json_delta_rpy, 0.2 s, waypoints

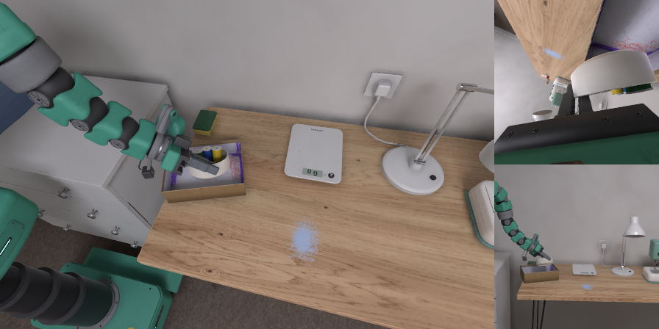R 518 359 155, 80 12 -58, -44 78 -45, 8. Camera 708 48 664, -18 55 -82, 97 23 -5

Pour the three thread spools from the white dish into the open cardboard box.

{"arm": {"position": {"x": -10.2, "y": 6.8, "z": 4.7}, "rotation": {"roll": -8.7, "pitch": -1.8, "yaw": 3.1}, "grip": 0.00}}
